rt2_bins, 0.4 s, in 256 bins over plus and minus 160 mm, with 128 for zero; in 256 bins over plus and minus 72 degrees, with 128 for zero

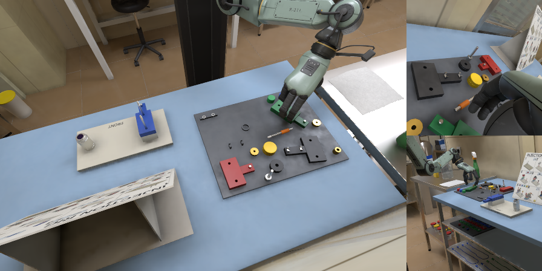R 454 424 60, 0 -1 -100, 83 -55 0, 64, tips 19 15 148, 31 98 150, 8 98 150, -14 49 79. Base. Camera 936 246 600, -51 -14 -85, -20 98 -4

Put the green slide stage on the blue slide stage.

0 127 128 105 128 128 128 114 128 128 128 128 128 128 128 128 128 128 128 128 128 128 128
